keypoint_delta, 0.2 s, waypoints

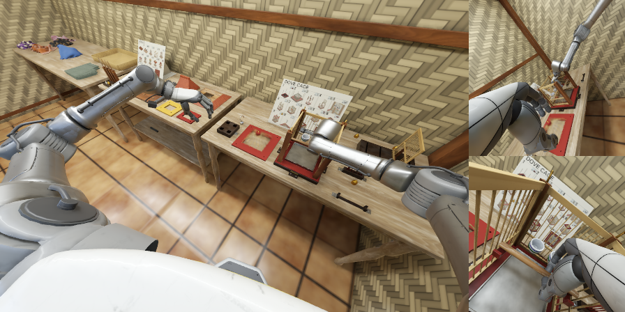R 415 615 573, 0 100 0, 56 0 83, 0, tips 18 41 122, 19 63 123, 7 48 68, -11 46 60. L -136 409 559, 34 94 4, -93 34 -12, 44, tips 14 -20 134, 25 -81 136, 6 -81 135, -11 -82 131. Base. Camera 735, 0 77 64, 100 0 0

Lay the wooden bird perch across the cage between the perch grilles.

R499512498498500502499500502t498507497i501494497m500500500r500500501 L501499500496502499504500500t500499500i500499500m500500500r500499500 B499501500
